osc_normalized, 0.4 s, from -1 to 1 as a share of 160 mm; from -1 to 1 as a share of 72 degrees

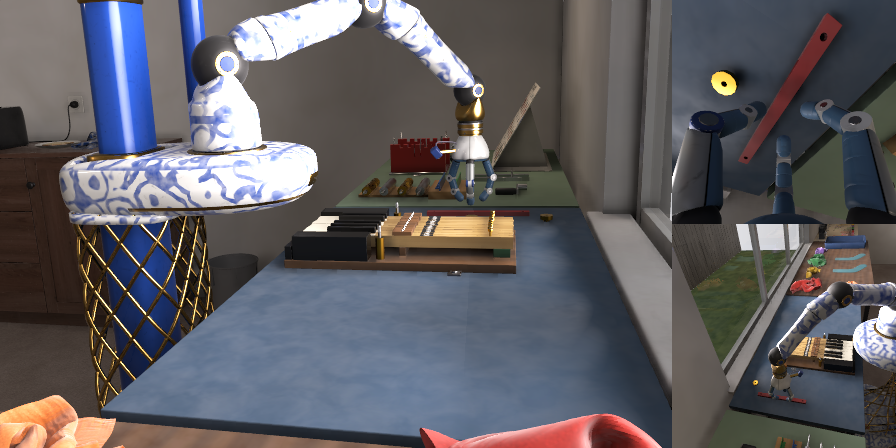R 528 349 809, 1 0 -100, -1 100 0, 43, tips 0 -30 146, 25 14 146, -26 15 146. Base. Camera 603 -1296 1137, -24 94 -23, 97 23 -5

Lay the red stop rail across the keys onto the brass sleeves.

[0.003, -0.008, -0.147, 0.001, 0.007, 0.000, 0.54, 0.000, 0.051, 0.000, -0.041, -0.023, 0.000, 0.038, -0.025, 0.000, 0.000, 0.000, 0.000]
